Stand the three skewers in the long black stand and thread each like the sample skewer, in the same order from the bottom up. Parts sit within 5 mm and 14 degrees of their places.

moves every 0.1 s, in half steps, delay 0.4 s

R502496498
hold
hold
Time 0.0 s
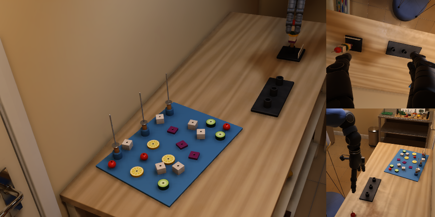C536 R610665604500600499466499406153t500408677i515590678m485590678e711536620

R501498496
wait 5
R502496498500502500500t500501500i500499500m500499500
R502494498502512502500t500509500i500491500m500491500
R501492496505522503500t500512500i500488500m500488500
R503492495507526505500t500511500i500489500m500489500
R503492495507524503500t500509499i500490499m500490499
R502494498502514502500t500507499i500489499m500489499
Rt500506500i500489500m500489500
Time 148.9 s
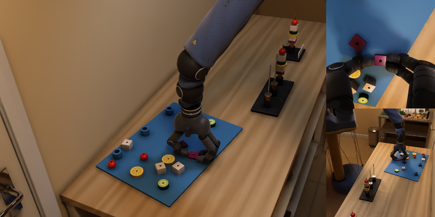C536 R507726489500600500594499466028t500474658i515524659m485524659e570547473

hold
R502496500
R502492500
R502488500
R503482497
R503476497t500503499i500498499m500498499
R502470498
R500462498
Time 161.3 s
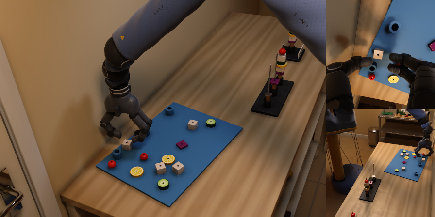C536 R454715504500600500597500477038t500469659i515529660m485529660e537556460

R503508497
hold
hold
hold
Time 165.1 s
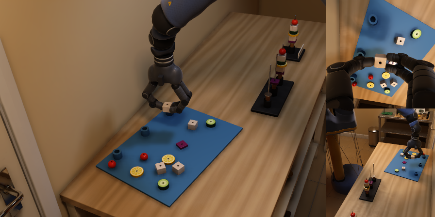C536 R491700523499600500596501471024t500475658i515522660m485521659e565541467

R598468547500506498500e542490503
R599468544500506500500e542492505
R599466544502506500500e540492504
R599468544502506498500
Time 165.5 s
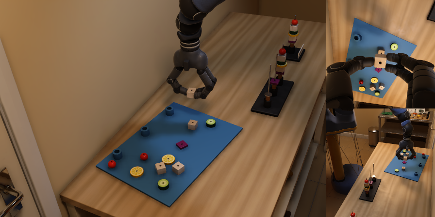C536 R512693533499600500594501467024t500475658i515522660m485521659e578535467

R597468545500506498500
R597468545
R600468546500504500500
R599468544502506500500
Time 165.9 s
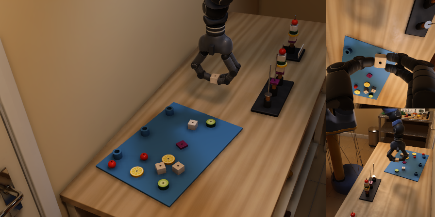C536 R532687543499600500593501463024t500475658i515522660m485521659e590531466

R599466544502506498500
R597468545500506498500
R593474544500506500500
R590482540
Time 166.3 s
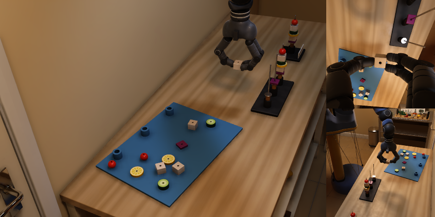C536 R553681553499600500591500459024t500475658i515522660m485521659e599528465

R579490534502504498500
R565498527
R538508516
R518514506500500500500
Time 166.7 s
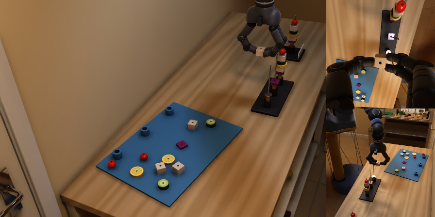C536 R571675561500600500590500456024t500475658i515522660m485521659e607527465

R506510501
hold
hold
hold
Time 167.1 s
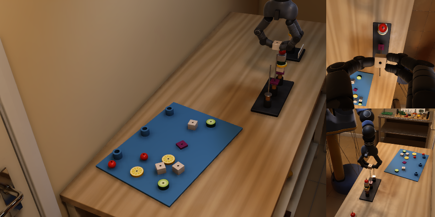C536 R587675569500600500589500454024t500475658i515522660m485521659e611529466

hold
hold
R500498498
hold
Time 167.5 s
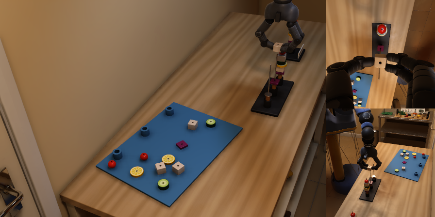C536 R587677569500600500589500454024t500475658i515522660m485521659e612530467

hold
hold
R501500494
R500506492
R498508492
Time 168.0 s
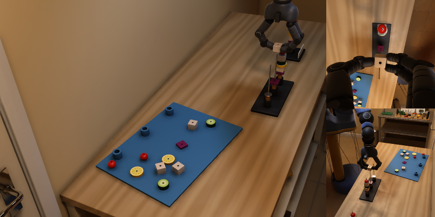C536 R587677569500600500589500454024t500475658i515522660m485521659e612530467

R499508494
R499506494
R501506494
R501506494
R501506496
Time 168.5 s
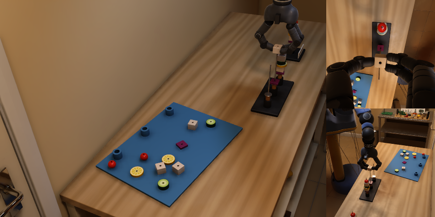C536 R587678568500600500589500454024t500475658i515522660m485521659e612530468

R502510498
R502518502
R502528502
R502538500
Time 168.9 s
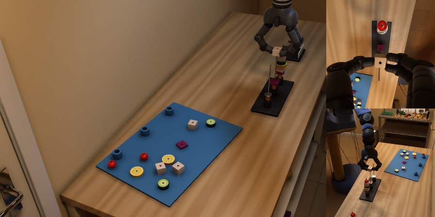C536 R587680568500600500589500454024t500475658i515522660m485521659e612531468

R502550498
R502562498
R500568498
R500566498
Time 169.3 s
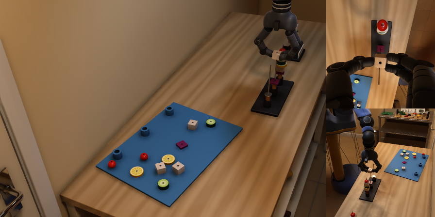C536 R587685568500600500589500454024t500475658i515522660m485521659e611534470

R501550496
R501534496
R502514498
hold
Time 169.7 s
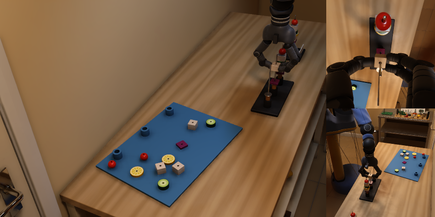C536 R587698568500600500589500454024t500475658i515522660m485521659e611541476

hold
hold
R502498498
R502500498t500501500i500499500m500499500
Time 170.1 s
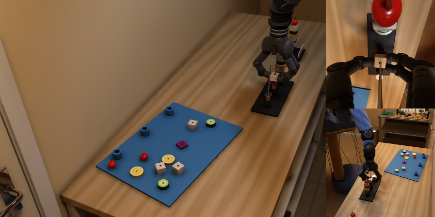C536 R587706568500600500589500454024t500475658i515522660m485521659e611545479

Rt500499500i500501500m500501500
Rt500498500i500502500m500502500
Rt500496500i500504500m500504500
Rt500495500i500505500m500505500
Ri500505500m500506500
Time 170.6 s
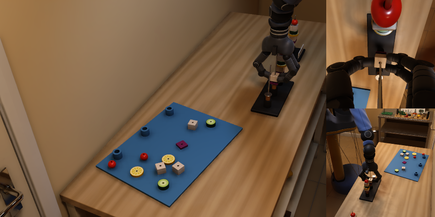C536 R587707568500600500589500454024t500475659i515522660m485521659e611546479

hold
Ri500502500m500503500
R502494498t500498500i500503500m500503500
R502478498t500495500i500506500m500506500
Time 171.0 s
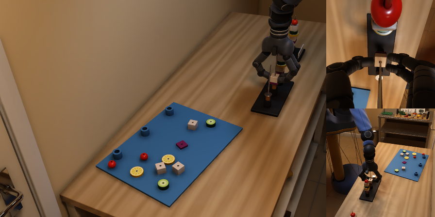C536 R587707568500600500589500454032t500471659i515526660m485524660e611546479

R502458498
R502426498
R502402498
R497388495
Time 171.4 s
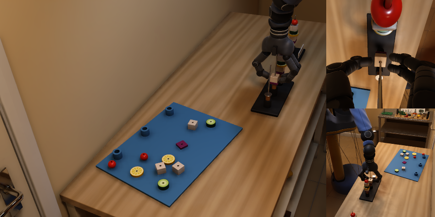C536 R587707568500600500589500454038t500469659i515529660m485529660e611546479

R487394486
R460424468500492500500
R435460446500484500500
R418488432498480498500
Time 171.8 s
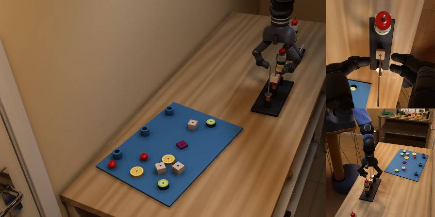C536 R587693568500600500589500454048t500464659i515535660m485534660e611537473

R413500427498482498500
R413510427500482500500
R417516428500480500500
R419520429500480500500
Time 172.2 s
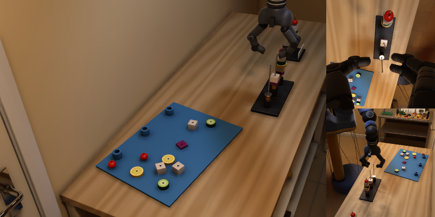C536 R581678563500600501590500457048t500464659i515535660m485534660e608527464

R418522430498482502500
R419524429498482502500
R419524429498480500500
R419524429500480500500
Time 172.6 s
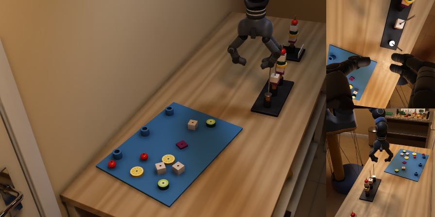C536 R563679549501600501595499470048t500464659i515535660m485534660e599522459

R418524430500482500500
R419522429500482500500
R419524429498480502500e466526515
R419524429498480502500e479532527
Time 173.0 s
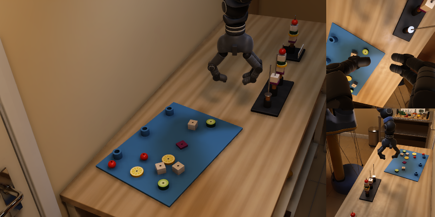C536 R543685532502600500599499486048t500464659i515535660m485534660e591522458

R420524431500482500500e473534526
R418524430500482500500e474542532
R418524430500480500500e467542527
R419522429498480502500e450534513
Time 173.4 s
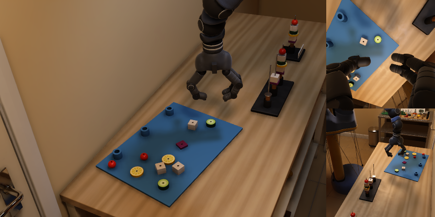C536 R525691518502600501600498500048t500464659i515535660m485534660e581524457

R420524431500482500500e433528502
R429528435500486500500e433534502
R440534447500490502500e442538506
R457538462e453538512
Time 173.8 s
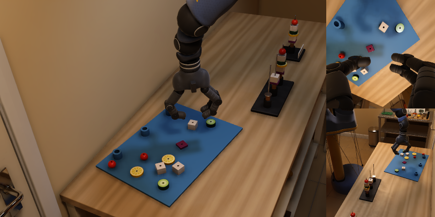C536 R507697503502600501599498514048t500464659i515535660m485534660e576530461

R474536473
R488532484
R496524493
R499512496
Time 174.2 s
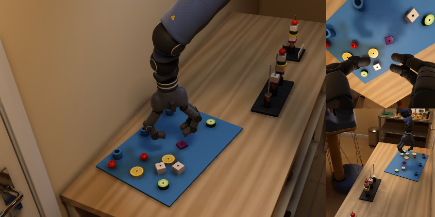C536 R491704490503600501597497524048t500464659i515535660m485534660e563535460

hold
hold
R504496499
hold
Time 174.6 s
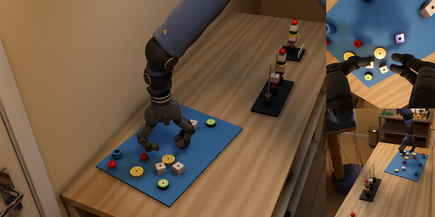C536 R487711487502600501597498525048t500464659i515535660m485534660e558540462

hold
hold
R504496499
hold
